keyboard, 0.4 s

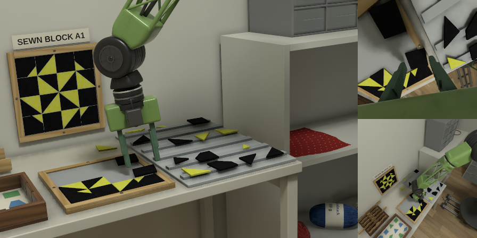R -102 404 1122, 13 99 -2, 97 -12 20, 54. Base. Camera 442, -1 27 96, 100 5 0

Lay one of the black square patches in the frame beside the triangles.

> d1 f14
